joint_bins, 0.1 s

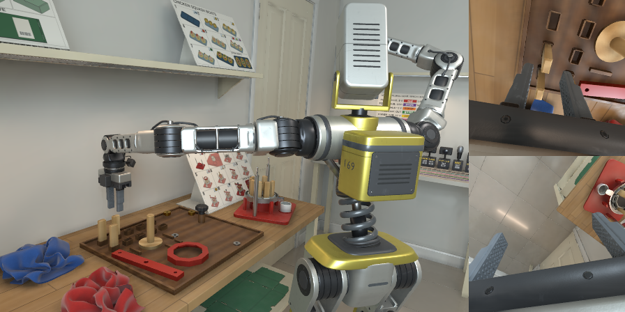R joints -22 143 53 83 -42 108 -144, 378 -244 518, 0 0 -100, 0 100 0, 110. L joints 67 83 -78 53 -86 80 -80, 336 678 125, 0 0 -100, -76 -65 0, 36. Torso joints 465. Base. Camera -788 583 522, 95 -26 -20, -26 -97 4

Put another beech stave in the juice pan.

128 128 128 128 128 128 128 255 127 127 127 126 129 126 127 83 128 128 128 128
